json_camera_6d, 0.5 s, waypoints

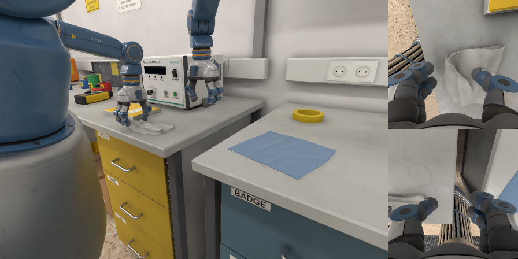R 28 -108 686, 4 94 35, 76 20 -62, 50, tips 0 -37 116, 15 35 118, -15 35 118. L -214 -43 751, -1 95 30, 65 -23 73, 60, tips 0 42 116, 16 -40 117, -15 -40 118. Camera 1135, -4 -94 -35
{"right": {"position": [0.028, -0.108, 0.686], "rotation": [0.649, -0.288, 0.704, 0.759, 0.197, -0.620], "gripper": 0.050, "thumb": [0.000, -0.037, 0.116], "index": [0.015, 0.035, 0.118], "middle": [-0.015, 0.035, 0.118]}, "left": {"position": [-0.214, -0.043, 0.751], "rotation": [-0.761, -0.202, 0.616, 0.648, -0.228, 0.727], "gripper": 0.060, "thumb": [0.000, 0.042, 0.116], "index": [0.016, -0.040, 0.117], "middle": [-0.015, -0.040, 0.118]}}

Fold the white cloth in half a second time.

{"right": {"position": [0.028, -0.108, 0.686], "rotation": [0.651, -0.288, 0.702, 0.758, 0.198, -0.621], "gripper": 0.049, "thumb": [0.000, -0.036, 0.116], "index": [0.015, 0.035, 0.118], "middle": [-0.015, 0.035, 0.118]}, "left": {"position": [-0.221, -0.033, 0.746], "rotation": [-0.761, -0.202, 0.616, 0.648, -0.222, 0.728], "gripper": 0.060, "thumb": [0.000, 0.042, 0.116], "index": [0.016, -0.040, 0.117], "middle": [-0.015, -0.040, 0.117]}}
